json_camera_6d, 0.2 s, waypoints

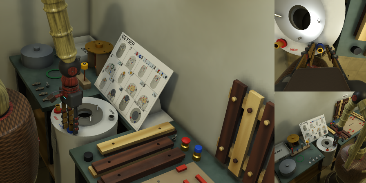R -267 142 1503, -7 84 53, 65 44 -62, 43. Base. Camera 986, 7 -84 -54
{"arm": {"position": [-0.267, 0.142, 1.503], "rotation": [0.757, -0.301, 0.581, 0.650, 0.444, -0.617], "gripper": 0.043}, "base": [0.000, 0.000, 0.000]}

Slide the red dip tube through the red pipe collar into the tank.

{"arm": {"position": [-0.263, 0.094, 1.484], "rotation": [0.763, -0.299, 0.573, 0.643, 0.443, -0.625], "gripper": 0.043}, "base": [-0.001, 0.001, 0.000]}
